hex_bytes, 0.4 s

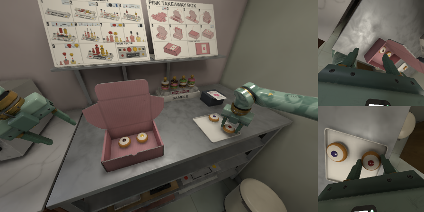R 366 407 385, 10 99 10, 72 0 -70, 54. L -318 262 232, 25 93 27, 64 -37 68, 70. Base. Head -18 35. Camera 442, 0 58 82, 100 0 0

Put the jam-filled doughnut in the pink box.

6205E956884581069785B8008008008008008005C3800800800800800
